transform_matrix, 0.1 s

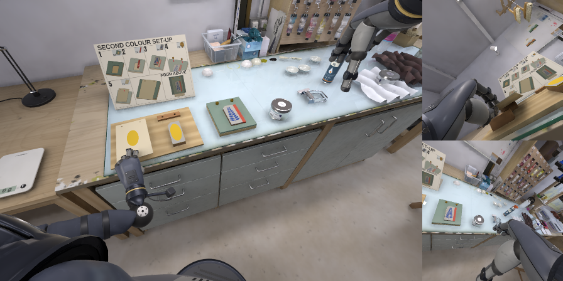R 537 -150 422, 0 0 -100, 100 0 0, 96, tips 15 -12 123, 21 106 124, 4 106 125, -13 107 122, -28 104 102. L 421 392 65, 71 55 -44, -35 -27 -90, 0, tips 15 -42 123, 24 -54 125, 7 -54 124, -10 -40 60, -21 -39 55. Base. Camera 124 20 619, 61 16 -77, 26 -97 0
right matrix: 0.000 1.000 0.000 0.537 1.000 0.000 0.000 -0.150 0.000 0.000 -1.000 0.422; gripper: 0.096; thumb: 0.015 -0.012 0.123; index: 0.021 0.106 0.124; middle: 0.004 0.106 0.125; ring: -0.013 0.107 0.122; little: -0.028 0.104 0.102
left matrix: 0.609 -0.351 0.712 0.421 -0.793 -0.267 0.547 0.392 -0.002 -0.897 -0.441 0.065; gripper: 0.000; thumb: 0.015 -0.042 0.123; index: 0.024 -0.054 0.125; middle: 0.007 -0.054 0.124; ring: -0.010 -0.040 0.060; little: -0.021 -0.039 0.055
base: 0.000 0.000 0.000

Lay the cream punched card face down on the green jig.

right matrix: 0.000 1.000 0.000 0.537 1.000 0.000 0.000 -0.151 0.000 0.000 -1.000 0.422
left matrix: 0.609 -0.246 0.754 0.418 -0.793 -0.189 0.579 0.391 0.000 -0.951 -0.311 0.096; thumb: 0.017 -0.055 0.118; index: 0.022 -0.046 0.122; middle: 0.006 -0.047 0.120; ring: -0.010 -0.040 0.058; little: -0.021 -0.039 0.053
